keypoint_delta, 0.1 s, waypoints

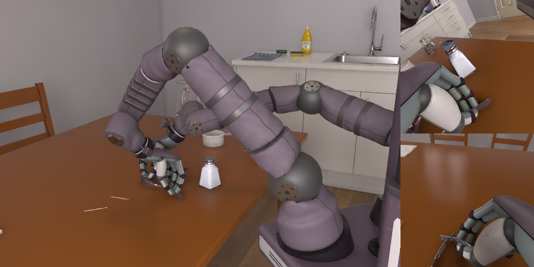R -182 519 1194, -28 86 -42, -75 8 66, 0, tips 15 36 139, 23 47 140, 6 47 140, -9 36 58, -23 36 52. L -94 521 1083, 16 99 -4, -78 10 -61, 0, tips 15 -35 139, 22 -48 141, 4 -48 140, -13 -48 136, -27 -46 121. Camera 540, -1 30 95, 100 3 0

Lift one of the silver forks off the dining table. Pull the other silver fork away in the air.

R500461499502502503502502503t505541477i495482490m499480488r500500500l500500500 L500463499499499501499499501t505457476i495525486m501511494r502507497l500501500
